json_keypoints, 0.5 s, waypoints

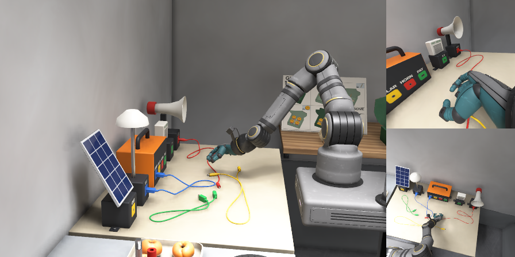R 480 -197 59, 75 29 -59, 27 -95 -12, 12, tips 14 22 91, 15 57 92, 6 37 62. Base. Camera 320 1362 579, 13 -96 -25, -99 -14 1
{"arm": {"points": [389.3, -231.6, 129.2, 475.6, -181.6, 60.6, 484.1, -211.8, 56.7], "thumb": [14.1, 22.5, 90.7], "index": [14.6, 56.6, 92.2], "middle": [5.6, 36.6, 61.9]}, "base": [0.0, 0.0, 0.000]}

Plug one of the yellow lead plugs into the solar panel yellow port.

{"arm": {"points": [355.4, -263.6, 120.3, 424.9, -214.7, 34.3, 437.6, -242.0, 34.2], "thumb": [14.1, 23.6, 90.7], "index": [14.9, 56.3, 91.9], "middle": [5.6, 36.6, 62.0]}, "base": [-0.1, -0.1, 0.000]}
